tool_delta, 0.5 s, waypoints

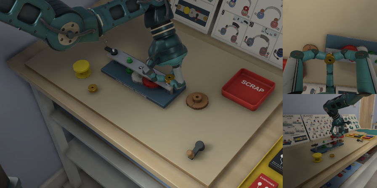R 1 820 817, 1 100 1, -45 0 89, 21, tips 0 -20 135, 16 9 135, -16 9 135. Base. Camera 894, -7 72 69, 100 9 0

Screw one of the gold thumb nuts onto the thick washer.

R501500499501500546502t500499500i501500500m499500500 B500500500
